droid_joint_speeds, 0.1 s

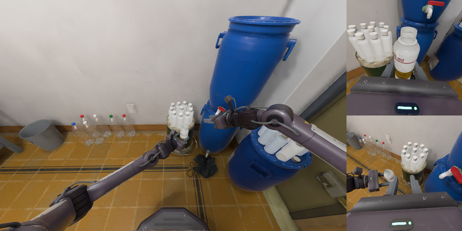R joints 45 68 -46 116 -47 -12 -97, 565 -187 710, 61 47 -64, 61 -79 0, 32. L joints 26 23 -61 86 2 -19 -143, 582 -67 532, 71 -58 -39, -63 -77 0, 48. Torso joints 434. Base. Camera 138 -1 1149, 72 0 -70, 0 -100 0

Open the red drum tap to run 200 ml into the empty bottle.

[0.00, 0.00, 0.00, 0.00, 0.00, 0.00, 0.00, 0.71, 0.00, 0.00, 0.00, 0.00, 0.00, 0.00, 0.00, 0.58, 0.000, 0.153, -0.077, -0.38]
